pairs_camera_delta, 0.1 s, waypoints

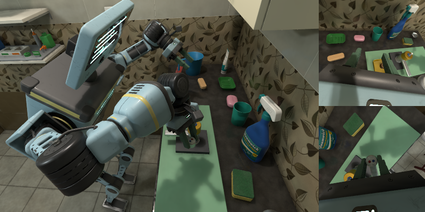R 104 117 584, 32 85 43, -71 51 -48, 31. L 136 -199 810, 76 63 14, -41 63 -66, 60. Base. Camera 662, -7 -74 -67

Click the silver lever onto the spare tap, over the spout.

R: position x=+17 y=-58 z=+35 rotation rx=-2.1 ry=-17.3 rz=-16.0 grip=-12 | L: position x=+0 y=+0 z=+1 rotation rx=-0.1 ry=-0.4 rz=-0.3 | base forward=+0 left=+0 turn_left=+0.0
